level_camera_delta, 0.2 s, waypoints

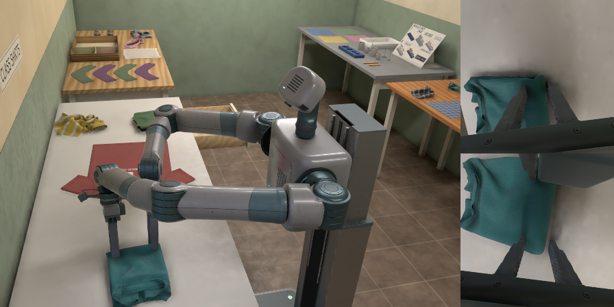R -224 997 1138, 5 93 -37, -33 37 87, 46. L -346 997 1094, 9 93 -36, -33 37 87, 43. Base. Camera 1805, 2 49 87, 100 -4 0

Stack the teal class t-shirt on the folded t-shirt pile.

R500500500500500500500 L501501500500500500500 B500500500
